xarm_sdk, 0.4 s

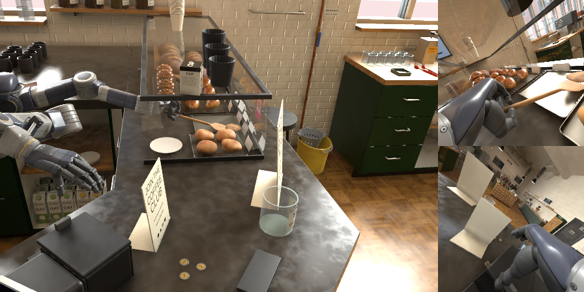R 458 -472 201, 36 -11 -93, 88 -29 38, 96, tips 15 -12 123, 21 106 124, 4 106 125, -13 107 122, -28 104 102. L 752 247 62, 45 32 -84, -33 -81 -48, 2, tips 16 -33 108, 19 -55 107, 7 -45 63, -10 -43 56, -22 -42 50. Camera 645 -1258 750, 17 86 -49, 98 -17 5
right.set_servo_cartesian([458.2, -472.1, 200.5, 157.9, -0.2, 71.9])
right.set_gripper_position(850)
right.move_thumb(15.0, -12.0, 123.1)
right.move_index(21.1, 105.7, 124.2)
right.move_middle(3.9, 106.3, 125.3)
right.move_ring(-12.5, 106.7, 121.6)
right.move_little(-28.1, 104.4, 102.2)
left.set_servo_cartesian([751.5, 247.1, 62.3, -150.2, -15.1, -30.3])
left.set_gripper_position(15)
left.move_thumb(16.2, -33.0, 108.0)
left.move_index(18.8, -54.7, 107.4)
left.move_middle(6.8, -44.7, 62.6)
left.move_ring(-9.8, -43.1, 55.6)
left.move_little(-21.7, -41.9, 50.4)

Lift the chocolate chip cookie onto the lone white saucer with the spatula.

right.set_servo_cartesian([457.2, -471.4, 201.3, 157.9, -0.1, 72.0])
left.set_servo_cartesian([745.5, 268.7, 70.6, -150.2, -15.0, -31.7])
left.set_gripper_position(0)
left.move_thumb(19.8, -51.5, 96.3)
left.move_index(22.8, -38.7, 97.3)
left.move_middle(6.8, -44.8, 62.5)
left.move_ring(-9.9, -43.1, 55.5)
left.move_little(-22.1, -41.7, 50.6)
